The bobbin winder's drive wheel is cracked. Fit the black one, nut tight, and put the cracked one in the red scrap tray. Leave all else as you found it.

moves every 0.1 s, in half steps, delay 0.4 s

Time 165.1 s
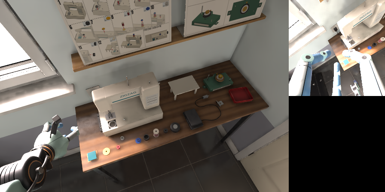C557 R417644309491571570562559449036t500474646i522513647m478513647e439564187

B501493500
B501491500
B501490500
B502488500
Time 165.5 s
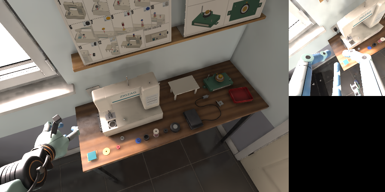C557 R418644309491571570562559449036t500474646i522513647m478513647e440564187

B502486500
B502484500
B503483500
B503481500
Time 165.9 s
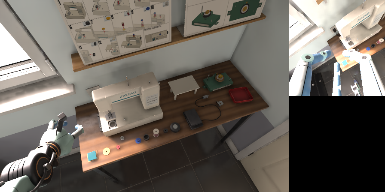C557 R422644311491571570562559449036t500474646i522513647m478513647e444564189

B503479500
B503478500
B504477500
B504475500
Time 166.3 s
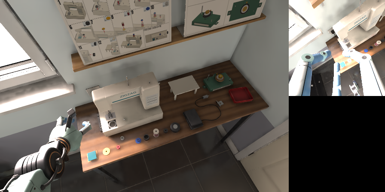C557 R429644314491571570562559449036t500474646i522513647m478513647e450564193

B504473500
B504472500
B504470500
B504469500
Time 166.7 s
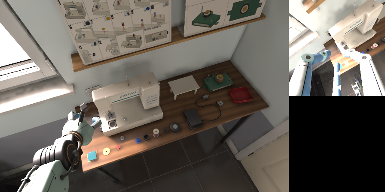C557 R438644319491571570562559449036t500474646i522513647m478513647e459564197

B505468500
B505467500
B505466499
B505465499
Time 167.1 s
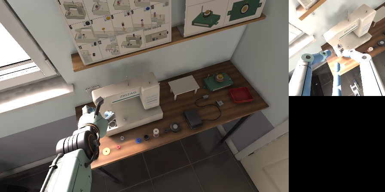C557 R450644324491571570562559449036t500474646i522513647m478513647e471564203

B505464500
B506463500
B506463500
B506461500
